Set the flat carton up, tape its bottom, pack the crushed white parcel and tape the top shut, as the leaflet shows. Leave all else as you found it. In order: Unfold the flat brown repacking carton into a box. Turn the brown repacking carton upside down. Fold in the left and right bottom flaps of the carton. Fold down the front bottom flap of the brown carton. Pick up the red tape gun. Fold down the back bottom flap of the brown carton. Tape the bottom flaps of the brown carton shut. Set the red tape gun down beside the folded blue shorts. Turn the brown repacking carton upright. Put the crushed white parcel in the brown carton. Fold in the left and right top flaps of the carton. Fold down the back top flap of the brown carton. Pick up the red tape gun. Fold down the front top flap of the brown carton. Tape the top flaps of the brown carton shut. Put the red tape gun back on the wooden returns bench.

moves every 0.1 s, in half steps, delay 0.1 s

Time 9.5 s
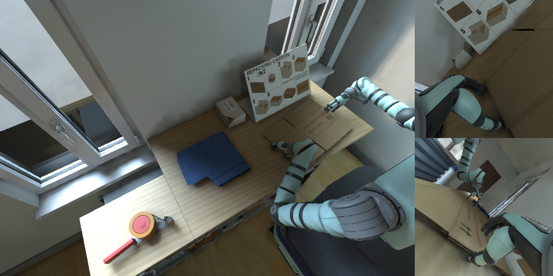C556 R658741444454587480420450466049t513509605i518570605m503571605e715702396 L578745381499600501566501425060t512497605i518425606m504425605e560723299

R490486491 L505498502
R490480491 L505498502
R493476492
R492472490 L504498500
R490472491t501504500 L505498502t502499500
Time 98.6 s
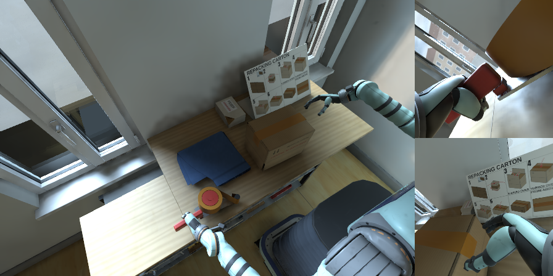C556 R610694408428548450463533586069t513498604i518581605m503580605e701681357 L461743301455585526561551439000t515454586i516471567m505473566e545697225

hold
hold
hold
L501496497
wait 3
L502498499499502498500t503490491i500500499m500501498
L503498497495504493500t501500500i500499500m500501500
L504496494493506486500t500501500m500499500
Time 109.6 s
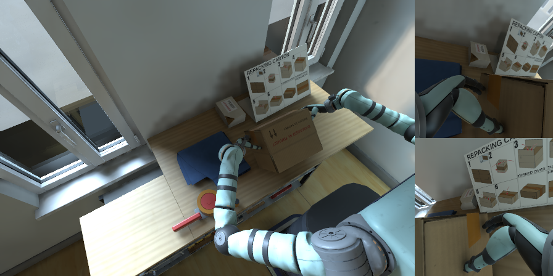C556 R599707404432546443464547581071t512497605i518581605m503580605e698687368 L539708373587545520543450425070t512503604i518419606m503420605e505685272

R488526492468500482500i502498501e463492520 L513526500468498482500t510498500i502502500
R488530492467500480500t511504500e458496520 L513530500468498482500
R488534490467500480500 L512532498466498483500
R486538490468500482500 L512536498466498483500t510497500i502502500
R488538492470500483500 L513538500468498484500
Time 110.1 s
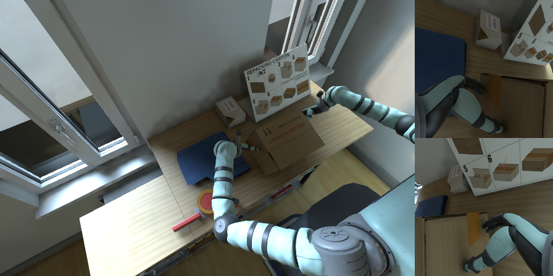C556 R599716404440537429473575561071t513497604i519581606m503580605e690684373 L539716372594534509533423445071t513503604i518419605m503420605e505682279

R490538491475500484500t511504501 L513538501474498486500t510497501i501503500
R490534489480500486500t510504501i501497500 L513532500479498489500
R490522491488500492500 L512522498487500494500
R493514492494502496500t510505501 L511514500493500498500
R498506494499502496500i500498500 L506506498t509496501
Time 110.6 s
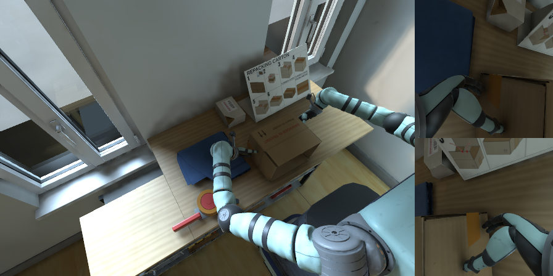C556 R598725404445526421482589542071t513497604i519581605m503580605e681684376 L539725371597523503523410464071t513503605i518419605m503420605e509683286

R505502496 L500500494
R511500500504500499500t508506501i499500500 L495498491503498501500t507495500i500501501
R515498505510500503500t505505501i499501500 L488498490506498504500t504495500i499499500
R515496507518502508500t499502500 L485496488515500512500t500497500i498498500
R516494503526502514500t492497499i499501500 L490494489527500516500t494502500
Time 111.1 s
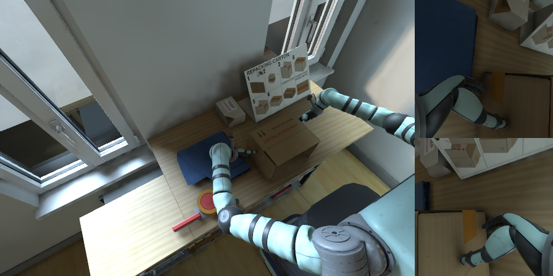C556 R601727404445528421482588544066t522502605i518579605m503580605e682684375 L537727369597524504524410463066t521499605i519421606m503420605e508683285

R512494498537500520500t491496499 L496494489538500522500t492503500
R508494493548500527500 L500494489548500525500
R507494491552500530500 L503494490553500527500
R506496493554500531500 L503496490553500529500
R504496494554500531500 L504498492554500531500e532548441
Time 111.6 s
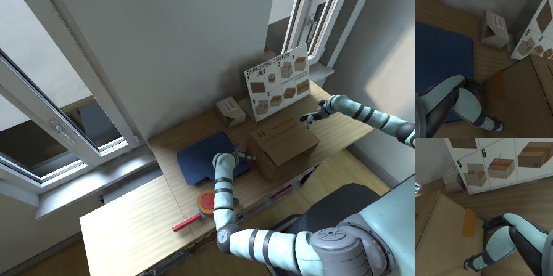C556 R603726405437543435467560573069t513499605i517581605m503580605e695691366 L536726368590541516540437434069t513501605i517419605m503420605e508689270

R504498492554500531500 L504498494556500530500
R504498492552500532500e505554426 L504496494555498529500
R502500493554500531500 L504498494555498529500
R500500494554500531500 L505500496555500529500
R500500494552500532500 L505500496553500529500
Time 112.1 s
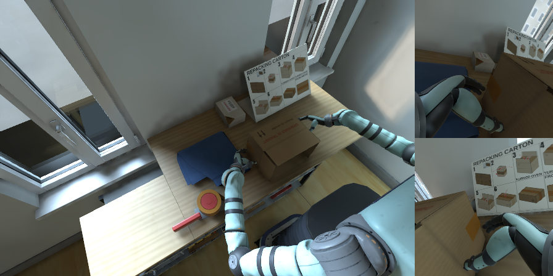C556 R604726404424551460456505590069t513498604i517581605m503580605e699704348 L536726367576550540551491414069t513502605i517419605m503420605e517701255

R500500496547502530500 L505500496548500525500e555538482
R500500496539502524500 L504502499540500522500
R500502496528500517500 L502500499531500514500
R499500496519500510500 L504498499521500509500
R499498496510500505500 L502498499510498505500
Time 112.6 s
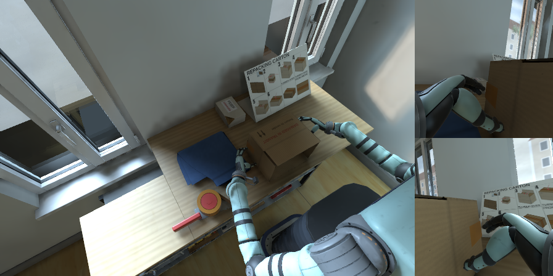C556 R603726404413544480461460583069t513498604i517581605m503580605e690714333 L536726367566546560547537420069t513502605i517419605m503420605e532711251

L502498499
hold
hold
R496498500 L503496501
R491496499500498500500 L507496506500502500500
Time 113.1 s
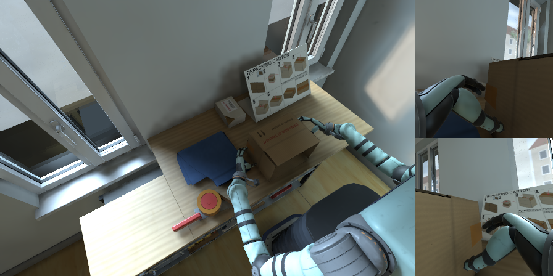C556 R603727404412543482462456581069t513498604i517581605m503580605e688715332 L536726367564544562547541422069t513502605i517419605m503420605e536713252

R486496497 L510498511
R483496495500498500500 L513498512
R483498494 L513498512501502502500
R485496493 L512496510
R489492493499500498500 L510492505498500501500
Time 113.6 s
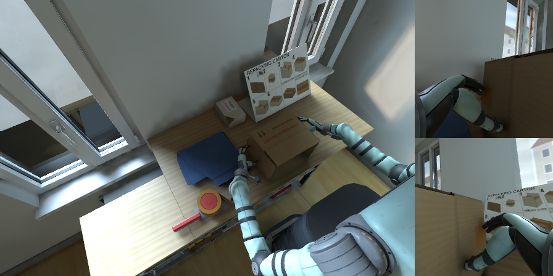C556 R599727403412543480460456580070t513498604i517581605m503580605e686715333 L539727371565544561546542421069t513502605i517419605m503420605e536713255

R492488495497500497500 L511488502495500498500
R492482495490500495500i502500500 L510482503492500495500t502501499i502501500
R492478495484498491500i502500500 L508478504484502491500
R492476495476498487500t505500500 L508476504476502487500
R492476496471498485500t506500500i503499500 L510476503473502484500t505501500i503502501
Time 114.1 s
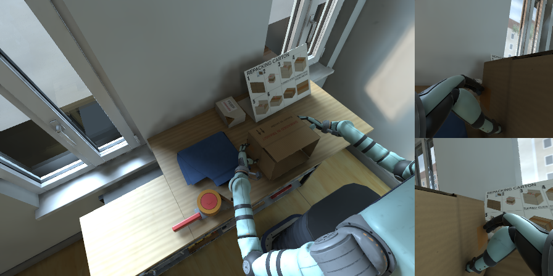C556 R598723403415546476458466584070t509498604i515581605m503580605e690713337 L539723371567547557548531418070t510501604i515418605m503420605e528709254

R494478496468498484500 L510478503470502481500
R494482496468500482500t507500501i504499501e512472545 L508482504468502482500t506501501i504503501
R492486495467500480500t507500501e503476542 L508486504466502483500
R492488495466498483500t508500501i504499501 L508488504465502481500t506501501i504503501
R492492495466498483500i504499501 L508492504467502480500t507501500i505503501
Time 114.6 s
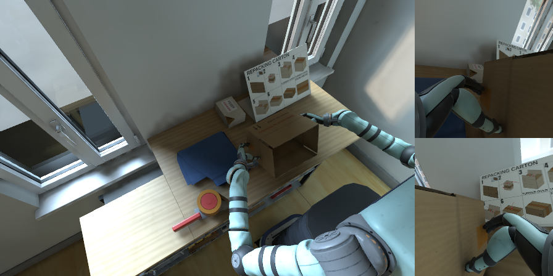C556 R598719403423550462456500590070t510498604i516581605m503580605e697705348 L539719371575550543551497414070t511502604i516418605m503420605e519702258

R492494495468500482500t508500501 L510494503468502482500
R492498495467500480500t508500500i504498500 L510498503468502482500i505503501
R492500495465498481500 L510500503467502480500i504504501
R492502495466498483500t503503501i501499500m500499500 L512502504465502481500t506500500
R492504495466500483500t501510501i500495501m500497500 L510504505466502483500
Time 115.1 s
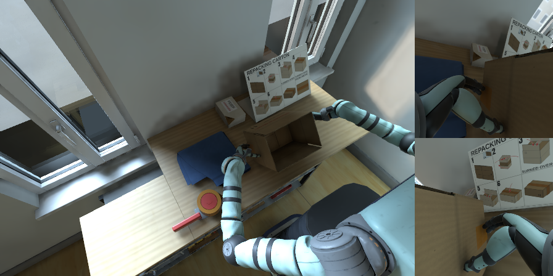C556 R598719403431548446458535584071t512497604i518581605m503580605e697697360 L539719371584547527547462420071t513503604i518419605m503420605e512695265

R489508493465500481500t501511501i500494501 L510506503467502480500i504504500
R492510495467500480500t503509501i501494501 L511510502467502480500
R492512495468500482500t504506501i502495501 L511512502467500480500i503505500
R492514495468500482500t505503501m500501500 L511514502467502480500i502506501
R493518492468500482500t505501500i502497500 L511518502467502480500
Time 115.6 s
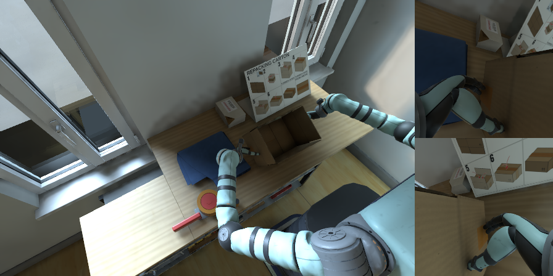C556 R598723403439540432467566568065t508501605i515581605m503577605e692690369 L539723371591538514538432437071t514503604i519418605m503420605e508689274

R491522493468500482500t505500500m500502500 L510520503468502482500i501506501
R492524495468500484500t505500500i503498500 L510522503470502483500t503499501i501506501
R492524495471500485500t505500501 L511524500472502483500t503498501
R493522492479500489500t505500501i503499501m500501500 L511522500478500487500i501506501
R493518492486500492500t505499500 L511518500484502491500
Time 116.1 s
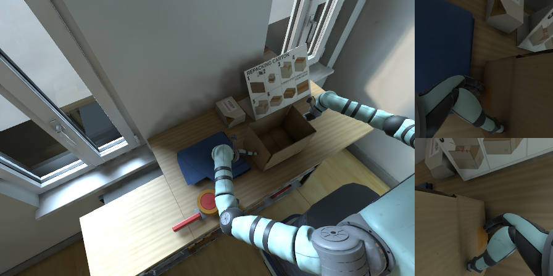C556 R598729403444527422479587545067t508500604i515580605m503579605e682686374 L539729371597526505525412460070t514503605i518419605m504421605e510686284

R495512493492500495500 L509518497491502493500t502498501m499497500
R499506498 L507518495t502497500m498494499
R503502503 L501516491i501506502m498492499
R509500507 L493514488t500497500m497490498
R514500510 L486514486495500493500i499499500m497488498
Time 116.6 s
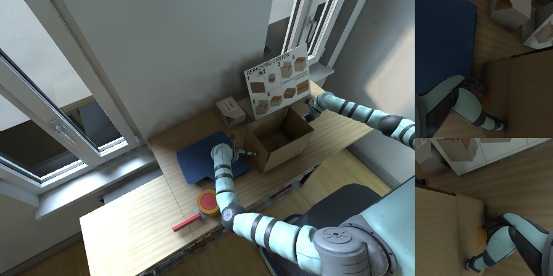C556 R599732403445525420482590541068t512499604i518580606m503580605e678686375 L539730371597525503524410463062t515500605i519424606m507426606e511685287

R515498507t500499500i500501500m500501500 L481514484t498501500i499496499m495487498
R510496505 L481514484t498502500i499495499m494485497
R503496503 L481514484i499496499m493484496
Lm492483496
Lt499500500m491481496
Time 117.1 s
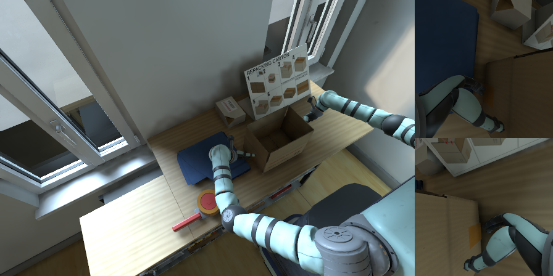C556 R603732405445525420482590541070t513498604i518581606m503581605e679686375 L537730369597524503523410462066t514502605i519420606m508427606e511685286

Lm490480495
Lm490479495
Lm490479494
Lm489479494
R494498500 Lm489479493
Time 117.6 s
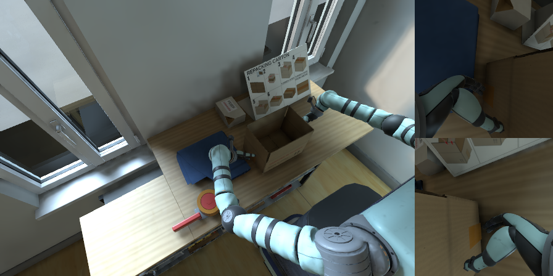C556 R603732405445525420482590541070t513498604i518581606m503581605e679686375 L537730369597524503523411462068t513502605i518419605m506424606e511685286

R492498501 Lm488479493
Lm488479493
L488520490m488478493
Lm488478493
Lm488478492
R496494500 L488516490t500505499i500496500m487473490
R496482500 L487506488t500510498i500490498m487466487
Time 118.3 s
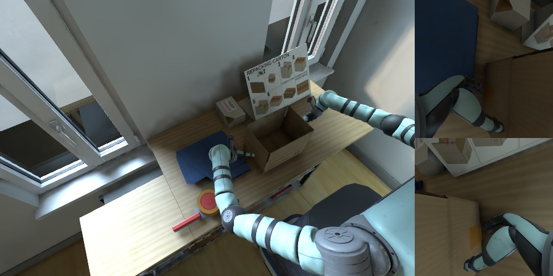C556 R603732405445525420482590541070t513498604i518581606m503581605e678685375 L537730370597524503524411462068t513502605i518419605m503422605e511685286

R498468501500498500500 L485492488495500498500t500515495i500486495m487460480
R500454500505494502500 L481478488498506501500t500516492i500484491m488460476
R500444500510488505500 L476466492506512504500t502517490i500483489m491463471
R500440500513482506500 L473462495512518510500t500516489i500484489m494472473
R500438500518478508500 L474462499518526515500t500510491m499485481
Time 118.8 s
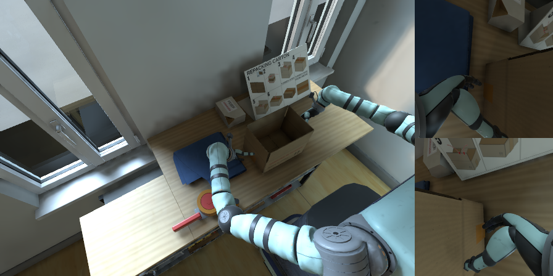C556 R603723406448528419479588543070t513498604i518581606m503581605e682682377 L534724368597526498523412459080t513521598i518401597m493387589e508682285

R502440499521474509500 L474466499523532517500m504496494
R504444499523470511500 L475468503527534520500m506508509
R502444499524470513500 L477470506527534520500t500501499m508514516
R500442500523470511500e488484509 L480470509527534520500m508513515
R500440500523470511500 L483470511527536520500m506509509
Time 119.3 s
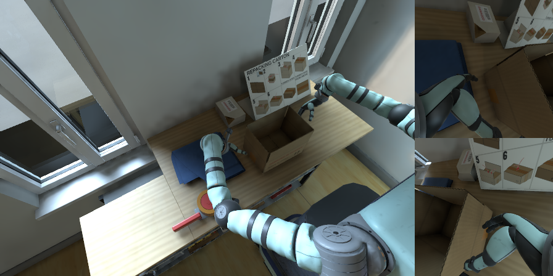C556 R603708406466541415459575552070t513498604i518581606m503581605e683676380 L526716369587544479521427435080t513531589i518390590m497380582e506677289

R502440499523470511500 L483466513525536523500
R502438499523472511500 L487464516525534523500m501503502
R501436497523472511500 L489464517527534520500
R503436497523470511500 L490462519527534520500
R504436499523470511500 L492462520527534520500
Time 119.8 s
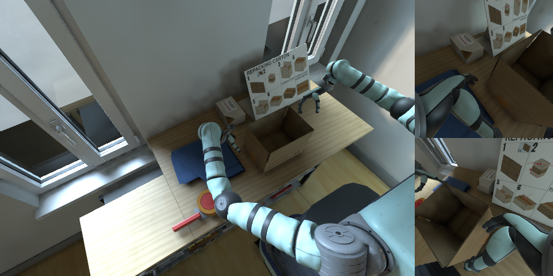C556 R604693407484557420438558553070t513498604i518581606m503581605e682669383 L521708373567566467507450414080t513531589i518390590m503389591e507672295

R504436499524470513500 L495462521527534520500
R503436497524470513500 L496462523527534520500
R504438499525472510500 L498462524527536522500
R504440499525472510500 L501462525527536522500
R503440497523470511500 L503462525527534520500
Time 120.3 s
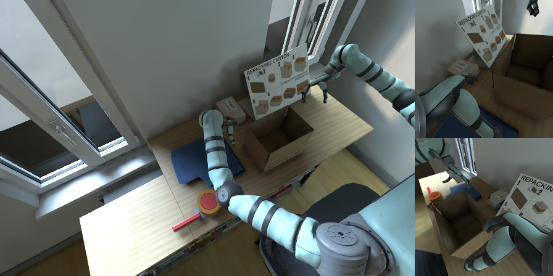C556 R605676407498574433419538545070t513498604i518581606m503581605e681661386 L519699380541586468484472405080t513531589i518390590m503390591e508667300

R503442497523470511500e481480507 L505462524527534520500
R503444497523472511500 L507464525527534520500
R503446497523472511500 L508464527527534520500
R505450496523470511500 L510466526527534520500
R505452496525470510500 L513466525527534520500
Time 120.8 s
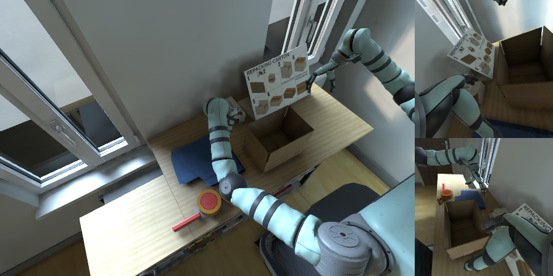C556 R606662408506588452406521527070t513498604i518581606m503581605e679655388 L519690388515597483457491410080t513531589i518390590m503390591e511663306

R504456494525472510500 L515468524527534522500
R502460495523472511500 L518468525527534522500
R502464495523470511500 L520472525527534520500
R505470496523470511500e484500502 L520476525527534520500
R505474496523472511500 L522476524527536520500
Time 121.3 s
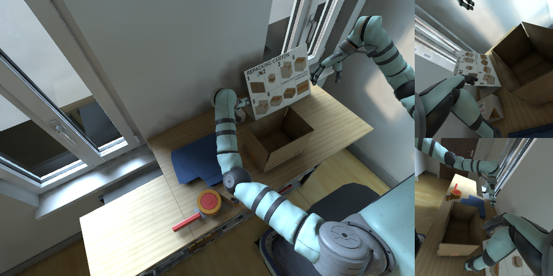C556 R607651408507597476400508503070t513498604i518581606m503581605e677650389 L522682397493600507430500428080t513531589i518390590m503390591e514661310

R502478495523474511500 L523478521526534518500
R502484495520476508500 L521482518523528517500
R502488495517480506500 L517488513518522515500
R502490495512486504500 L512490508512516508500
R501494497505492502500 L508492504508510505500
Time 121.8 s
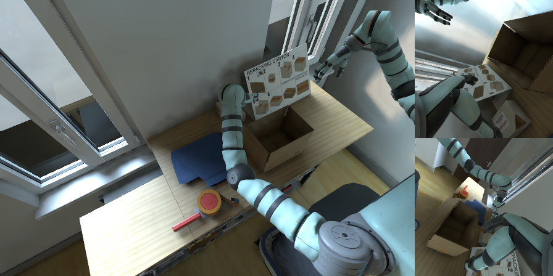C556 R608646408501600497402501480070t513498604i518581606m503581605e675651389 L527678404482593532413500451080t513531589i518390590m503390591e517661313

R501496497
hold
hold
L501496497
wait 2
R505496496
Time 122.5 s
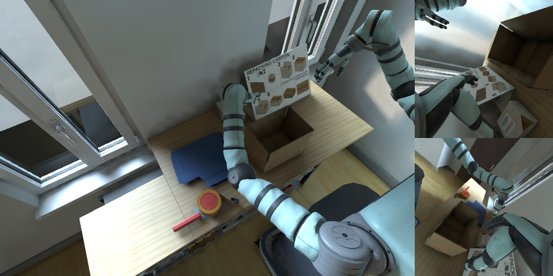C556 R608646408500600499403500476070t513498604i518581606m503581605e675651389 L528677405482591536411500455080t513531589i518390590m503390591e518661313

hold
hold
hold
B505498500
B516493500
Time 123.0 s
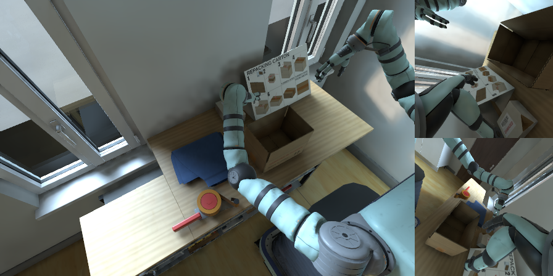C556 R609646408500600500403500476070t513498604i518581606m503581605e676651389 L529677405482591536411500455080t513531589i518390590m503390591e518661313

B529487500
R499506513500500500500 B538483500
B539483500
B531486500
L502492489 B517492500
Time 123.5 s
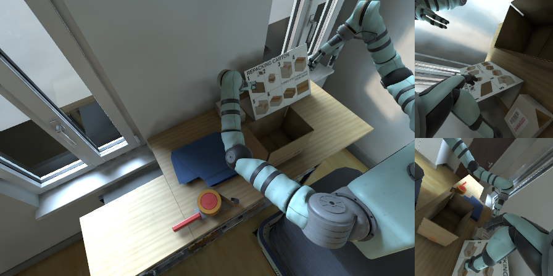C556 R606647429501600499403500476070t513498604i518581606m503581605e673651406 L527678426482592535411500455080t513531589i518390590m503390591e517661330

hold
hold
hold
hold
hold
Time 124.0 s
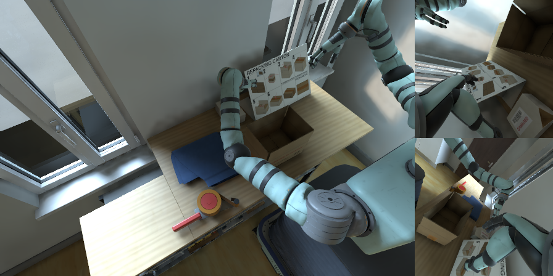C556 R607645427500600501403501476070t513498604i518581606m503581605e674651410 L527676424482591537411500455080t513531589i518390590m503390591e516662334

hold
hold
R504492488
hold
hold
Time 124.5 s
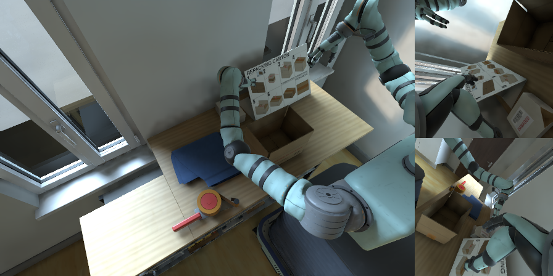C556 R607646430500600500403500476070t513498604i518581606m503581605e674651411 L527677426482591536411500455080t513531589i518390590m503390591e516661335

R498504501e503498501 L500504500
R497516503e518494504 L499518503e500514504
R499530503e528500507 L500530500e493530505
R500540500e528512507 L499538498e491542503
R501546497500500500500e524522508 L499548498500500500500e491548503
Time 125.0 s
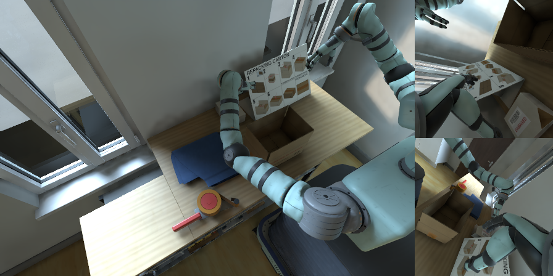C556 R606652430501600500403501476070t513498604i518581606m503581605e678651411 L527683426482592536411500455080t513531589i518390590m503390591e516665335

R501542497e516526509 L499544496e489546506
R501536497498500501500e510528509 L500538496499500498500e488544507
R499534498e508528510 L501534497e488542507
R499536498e506530511 L499536498500500500500e488544507
R501538497e506532511 L499538498e488546507
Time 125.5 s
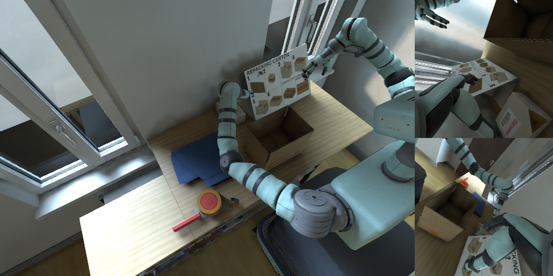C556 R606664430501600499403501476070t513498604i518581606m503581605e683658413 L527695427482592535411500455080t513531589i518390590m503390591e512678335

R500536496e506532511 L501538497e488546507
R500536496e504532511 L500536496e485544506
R501534497e504532511 L500534496e485544506
R499536498e502534512 L501534497e484544508
R500538496e502536512 L501536497e482544509
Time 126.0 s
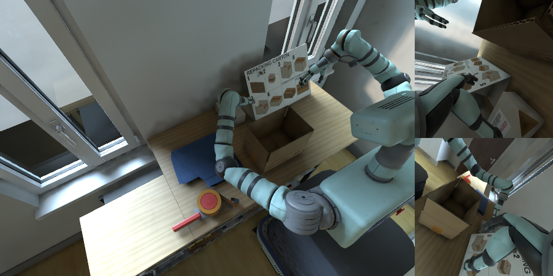C556 R606675430501600499403500476070t513498604i518581606m503581605e686666415 L527707427482592535411500455080t513531589i518390590m503390591e507691336

R500536496e504534511 L499536496e481544507
R500530496e504530511 L500530496e479538506
R502518495e502526510 L500518496e477530508
R504508494502500499500e501514508 L502506495e483516506
R502498495e501502502 L500496496e492500503
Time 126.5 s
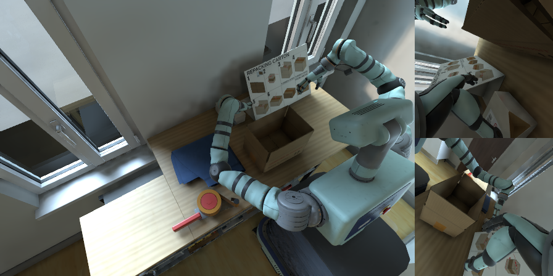C556 R607684430501600499403501476070t513498604i518581606m503581605e688675418 L527715426482592535411500455080t513531589i518390590m503390591e501702337

L500492496503500501500
hold
hold
hold
hold
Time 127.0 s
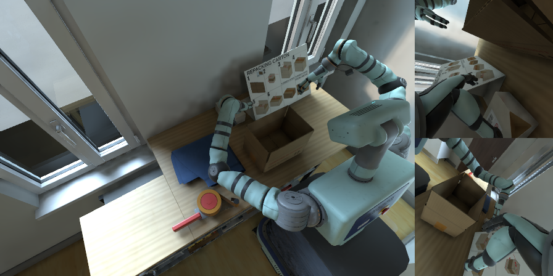C556 R607683429501600500403501476070t513498604i518581606m503581605e689674418 L527714426481591537411500455080t513531589i518390590m503390591e499702337

hold
R500496496
R500496496501500502500
hold
L500502500
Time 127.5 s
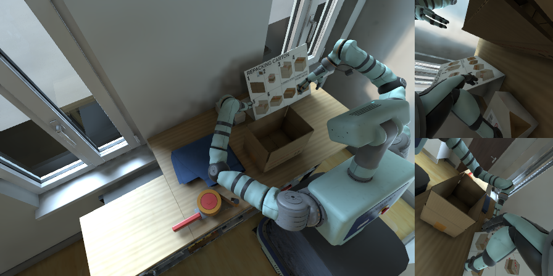C556 R607683429500600500403500476070t513498604i518581606m503581605e689674418 L527714426481591536411500455080t513531589i518390590m503390591e499702337

L496504508
L493508515
L488516526
L484522538500500500500
L479526548
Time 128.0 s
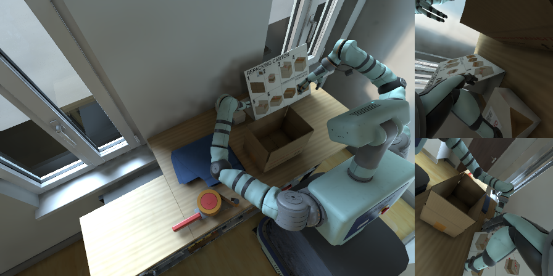C556 R607683429500600500403500476070t513498604i518581606m503581605e689675418 L525718431482591536411500455080t513531589i518390590m503390591e502702339

L479530553500500500500
L483526547
L485520535
L489512521
L494506513
